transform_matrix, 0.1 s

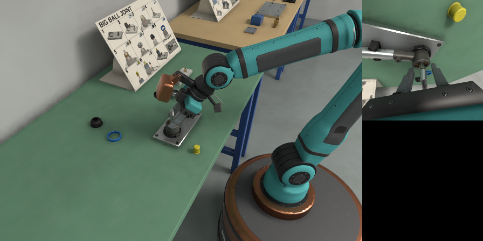R 437 288 892, 47 36 -80, -61 79 0, 44. Camera 12 867 1506, 42 -63 -65, -83 -56 1
matrix: -0.639 -0.608 0.471 0.437 -0.490 0.794 0.361 0.288 -0.594 0.000 -0.805 0.892; gripper: 0.044

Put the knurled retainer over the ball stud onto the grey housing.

matrix: -0.644 -0.608 0.465 0.436 -0.493 0.794 0.357 0.285 -0.586 0.001 -0.810 0.912; gripper: 0.049
